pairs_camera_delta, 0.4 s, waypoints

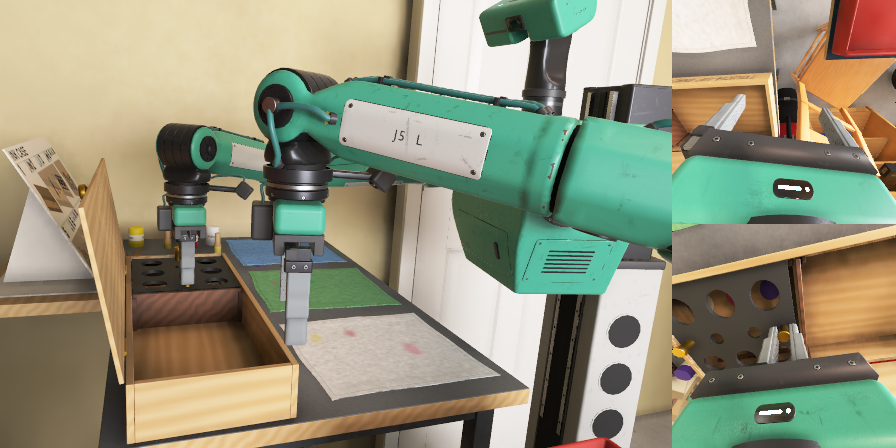R -245 83 860, -6 98 20, 36 21 -91, 17. L -47 90 555, -6 98 20, 14 21 -97, 110. Base. Camera 351, 6 -98 -20

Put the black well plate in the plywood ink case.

R: position x=-1 y=+11 z=+2 rotation rx=+0.2 ry=+0.2 rz=+0.1 grip=-17 | L: position x=+0 y=+0 z=+0 rotation rx=-0.1 ry=+0.0 rz=+0.1
